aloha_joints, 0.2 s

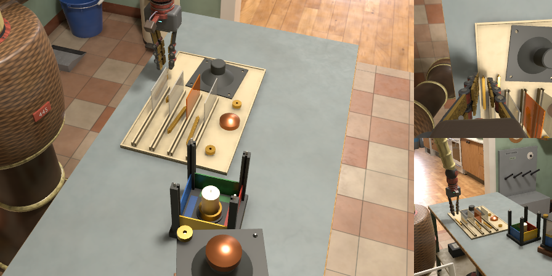R joints -45 20 40 99 -1 20 -55, 375 339 69, 1 0 -100, 98 18 1, 19. Torso joints 325. Base. Camera 977 -569 881, -31 62 -72, 88 47 2
[-0.777, 0.350, 0.698, 1.735, -0.011, 0.343, -0.959, 0.14, 0.325, 0.000, 0.000, 0.000]

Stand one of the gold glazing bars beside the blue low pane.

[-0.757, 0.353, 0.710, 1.741, -0.010, 0.322, -0.981, 0.14, 0.325, 0.000, 0.000, 0.000]
